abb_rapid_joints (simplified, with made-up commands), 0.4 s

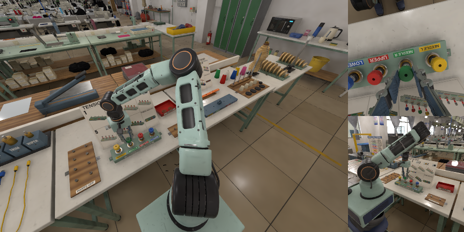R joints 38 57 68 110 -63 61 -124, 486 82 112, 0 0 -100, -4 100 0, 31. Torso joints 388. Base. Camera -13 90 726, 58 -39 -71, -56 -83 0
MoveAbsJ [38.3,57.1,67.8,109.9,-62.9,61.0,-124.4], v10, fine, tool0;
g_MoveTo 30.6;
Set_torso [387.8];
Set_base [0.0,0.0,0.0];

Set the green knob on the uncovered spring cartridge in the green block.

MoveAbsJ [37.9,57.5,67.0,110.2,-63.6,60.2,-123.9], v20, fine, tool0;
g_MoveTo 25.5;
Set_base [-0.1,0.1,0.0];
